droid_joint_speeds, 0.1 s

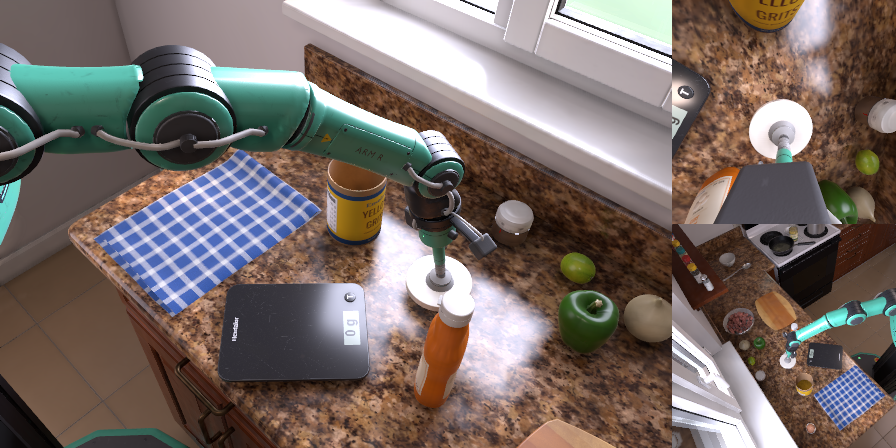R joints -17 90 -1 36 0 43 -112, 684 196 31, 21 7 -97, 75 63 21, 0. Torso joints 947. Camera 477 -347 769, 4 67 -74, 100 -4 2

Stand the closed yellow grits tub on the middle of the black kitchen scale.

[-0.22, -0.52, 0.09, 0.37, -0.01, -0.04, -0.01, 1.00, 0.000]
